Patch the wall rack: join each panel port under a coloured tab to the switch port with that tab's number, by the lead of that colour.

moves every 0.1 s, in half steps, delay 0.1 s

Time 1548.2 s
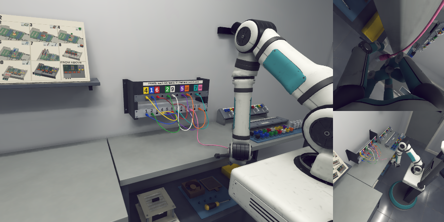C516 R596618451534555576571432518038t500471649i486504615m514520648r484523651l521507589e575482404

Rt500504497r501499498
Rt500502498m500500499r501498498
Rr501497498
Rt500499500r501498498
hold
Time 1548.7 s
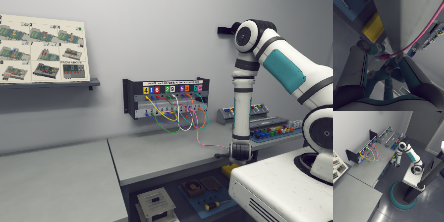C516 R596618451534555576571432518034t500474646i486504615m514520647r485520648l521507589e575482404

hold
hold
R497494492502502499500
R494488485503506498500
R493480478505510497500
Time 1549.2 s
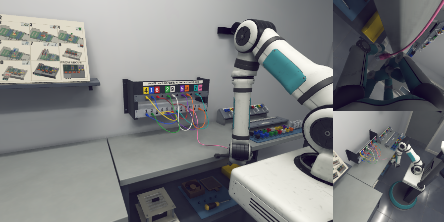C516 R596618450535554576571431517034t500473646i486504615m514520647r486519646l521507589e574482404

R490474478505512497500
R489460483504512495500
R490450490504512495500
R495464496
R500486500500504500500
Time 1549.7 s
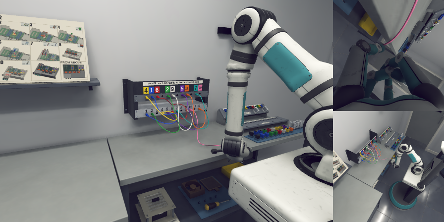C516 R593609446544550575569428508034t500473646i486504615m514520647r486519646l521507589e568476395

R503498501
hold
Rt500489500i512496516m498497491r502497491l488496530
Rt500488494i566479539m497496486r503496486l438479562
Rt500494490i624460513l375459543
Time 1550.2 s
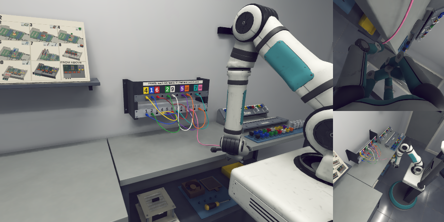C516 R593608446545550574569428507033t500468646i491502624m512517642r488517642l519507601e568475394

Rt500502488i612464495l375459513
Rt500507491
Rt500508496
Ri508498493
Rt500504499
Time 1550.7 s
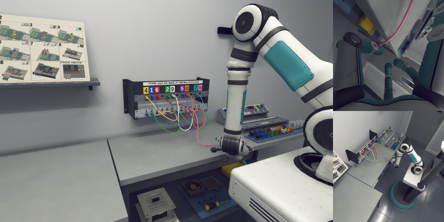C516 R593608446545550574569428507028t500472633i611464631m511515633r489515633l389464631e568475394

Rt500505499
Rt500507500
hold
Rt500501499m499499499r501499499
Rt500502497i498501502m498497498r502497498l503501503
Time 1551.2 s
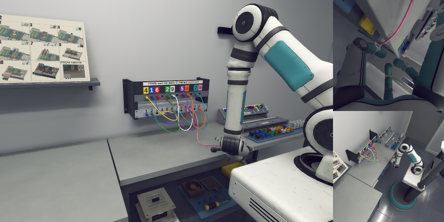C516 R593608446545550574569428507023t500479633i612464629m511515633r489515633l387464629e568475394

Rt500501500i501500500m501500500r500500501l500499500
Rm501501501r499501501
Rl499500499
Rl499500499
Ri501499498l496499496
Ri492502506l507502506
Ri487504510l517506513
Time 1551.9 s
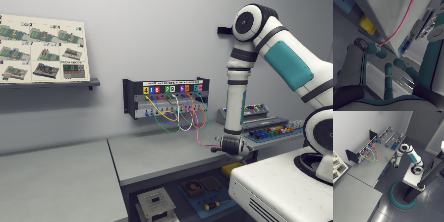C516 R593608446545550574569428507022t500481633i613463629m511515633r489515633l387463629e568475394

Ri484505511
Ri488504508l518506512
Rl519506510
Rl520506509
Rl520506508
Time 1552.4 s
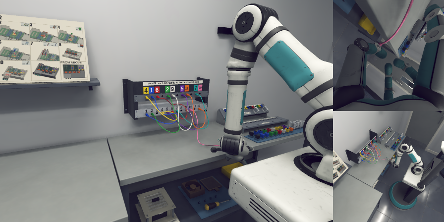C516 R593608446545550574569428507022t500481633i597468640m511515633r489515633l409471645e568475394

Rl520507506
Rl521507504
Rl521507503
Rl521507501
Rl521507500
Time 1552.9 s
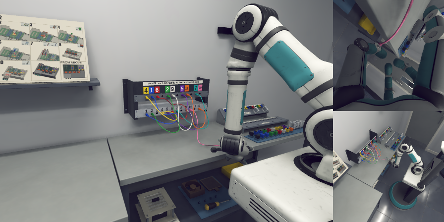C516 R593608446545550574569428507022t500481633i596469641m511515633r489515633l440481654e568475394

Ri494502504l521507498
Ri488504505l520506497
Ri480506508l520506495
Ri480507507l520506494
Ri480507505l519506493
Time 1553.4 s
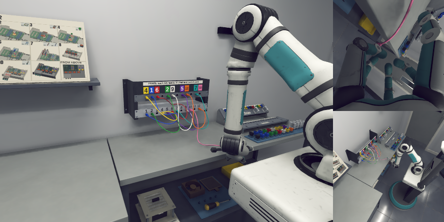C516 R593608446545550574569428507022t500481633i585472646m511515633r489515633l470490652e568475394

Ri480507504l518506491
Ri479507502l517506490
Ri479507501l517506489
Ri480506499l516505488
Ri480506498l515505487
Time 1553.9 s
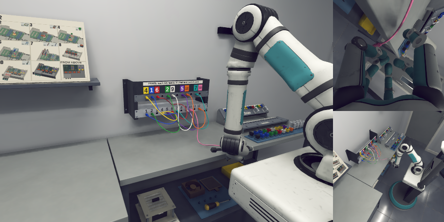C516 R593608446545550574569428507022t500481633i554483652m511515633r489515633l497499639e568475394

Ri480506496l514504486
Ri481506495l513504485
Ri481506494l510504486
Ri482506492l506503489
Ri483506491l503501491
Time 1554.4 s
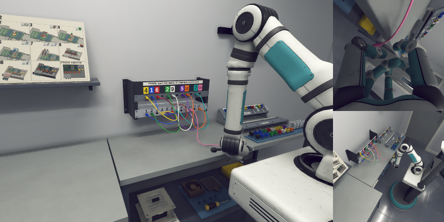C516 R593608446545550574569428507023t500481633i525492647m512516633r489515633l518505619e568475394

Ri483506490l502501492
Ri484505489l501500493
Ri485505488l501500493
Ri486504487l500500493
Ri487504486l500500493
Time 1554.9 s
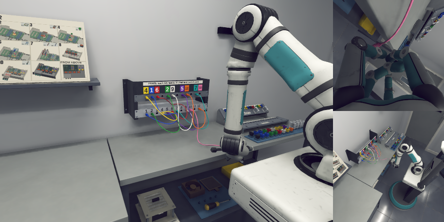C516 R593608446545550574569428507022t500481633i503499634m512516633r489515633l521507607e568475394

Ri488504485l500500493
Ri489504485l499500494
Ri490504485l499499495
R502500499i493503487
R506514498507496503500i494502489
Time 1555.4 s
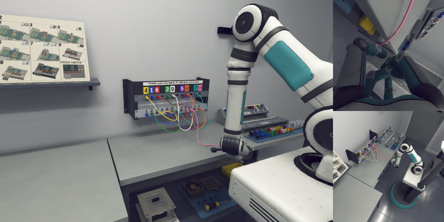C516 R593608446545550574569428507022t500481633i487504618m512516633r489516633l521507593e568475394

R509532499514490507500l499499502
R512544499517488510500
R512546499517488510500
R512534504512492507500
R512520511
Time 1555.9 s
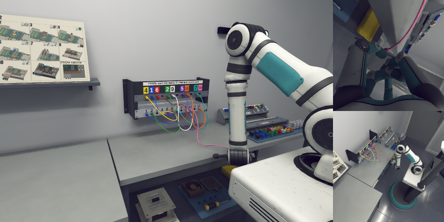C516 R594616446536544582573432504023t500481633i486504615m512516633r489516633l521507590e566487404

R511510517
R508506516
R506506513
R507504510
R504502507
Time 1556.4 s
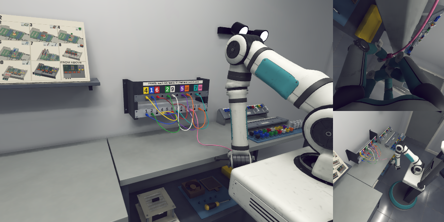C516 R596619450535543583574433504023t500481633i486504615m512516633r488516633l521507590e569492409

hold
hold
hold
hold
Rt500512504m495493501r505493501
Rt500517500
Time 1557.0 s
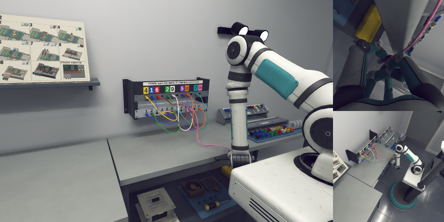C516 R597620451535543583574433504023t500481633i486504615m512516633r488516633l521507590e570492410

Rt500522490m495493501r505493501
Rt500524481m494492498r506492498
Rt500524480m494491496r505490496
Rt500522478m493490494r506490494
Rt500522479r507489493
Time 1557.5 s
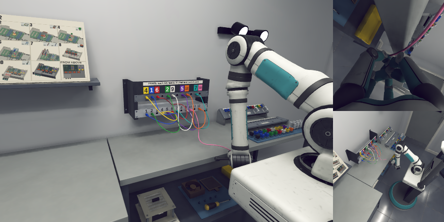C516 R597620451535543583574433504002t500501632i486505614m507511636r493511637l521507589e570492410

Rt500522479
hold
Rt500522476r507487491
hold
hold
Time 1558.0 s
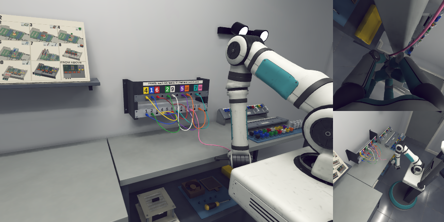C516 R597620451535543583574433504006t500504634i486505614m506513638r493513639l521507589e570492410

hold
Rr508487490
Rt500520479
Rt500517484m494488494r507488493
Rt500488505m506504506r494505506
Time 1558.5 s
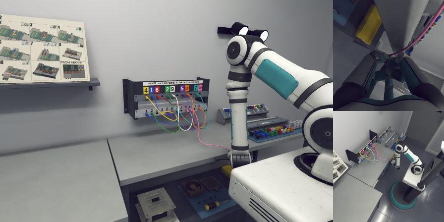C516 R597620451535543583574433504007t500505634i486505614m507513638r493513639l521508589e570492410

Rt500485505
Rt500485505m507505506r494506506
Rt500485503m504505504
Rt500487502
hold
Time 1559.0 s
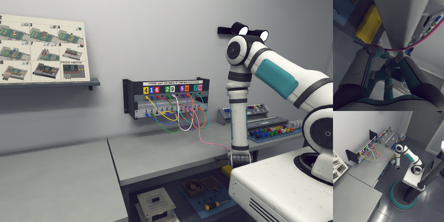C516 R597620451535543583574433504024t500487640i486505614m514519646r486519646l521507589e570492410

hold
hold
Rt500499501
hold
Rt500499501
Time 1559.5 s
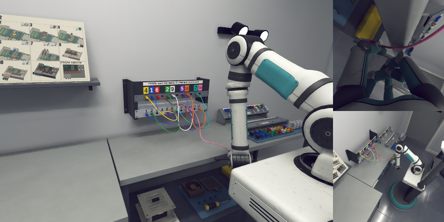C516 R597620451535543583574433504029t500479642i486505614m514519646r486519647l521507589e570492410

Rt500499501
Rt500498502
hold
R502496496t500498502
R502490489t500498502
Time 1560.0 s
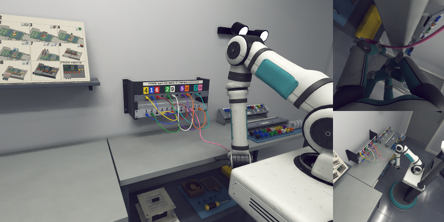C516 R597620451535543583574433504031t500477644i486505614m514519646r486519647l521507589e570492410

R499486481t500497502
R495486479
R492490481
R492494484
R494498487
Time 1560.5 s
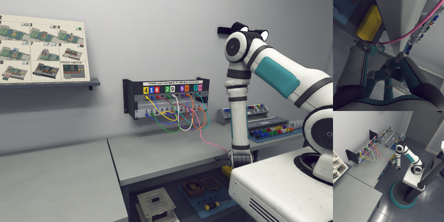C516 R595617446535543583574433504033t500474646i486505614m514519646r486519647l521507589e567490407

hold
hold
hold
hold
hold
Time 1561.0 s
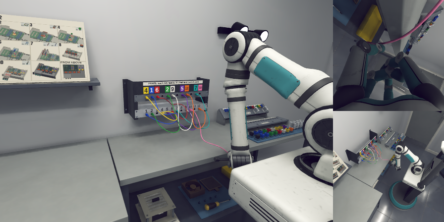C516 R594617445535543583574433504033t500474646i486505614m514519646r486519647l521507589e566490406

hold
hold
hold
hold
R521520495493494507500
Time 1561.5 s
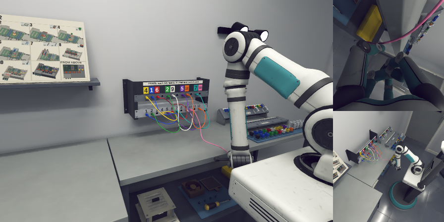C516 R594617445535543583574433504033t500474646i486505614m514519646r486519647l521507589e566490406

R539542493487490513500
R543546495486490519500
R533538499489488522500
R524530500491488523500
R519524499494488523500
